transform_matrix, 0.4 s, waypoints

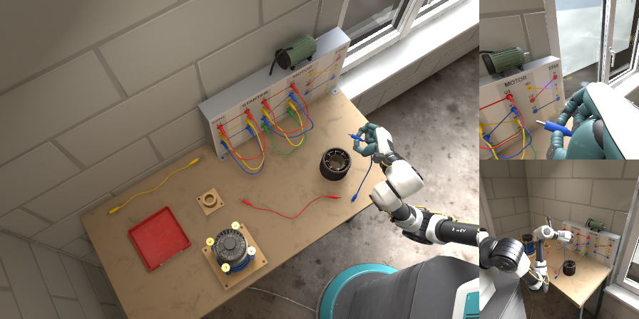R 434 -379 329, 71 -17 -68, -5 -98 20, 1, tips 18 34 106, 19 56 108, 7 45 62, -10 43 56, -22 42 51. Base. Camera 530 218 1418, 18 -35 -92, -93 -35 -5
matrix: 0.705 -0.048 0.708 0.434 0.109 -0.979 -0.175 -0.379 0.701 0.200 -0.685 0.329; gripper: 0.001; thumb: 0.018 0.034 0.106; index: 0.019 0.056 0.108; middle: 0.007 0.045 0.062; ring: -0.010 0.043 0.056; little: -0.022 0.042 0.051
base: 0.000 0.000 0.000

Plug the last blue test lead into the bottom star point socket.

matrix: 0.707 -0.048 0.706 0.434 0.103 -0.980 -0.170 -0.393 0.700 0.193 -0.688 0.324; gripper: 0.000; thumb: 0.018 0.039 0.104; index: 0.019 0.051 0.105; middle: 0.007 0.045 0.063; little: -0.021 0.041 0.051
base: 0.004 -0.076 -0.059
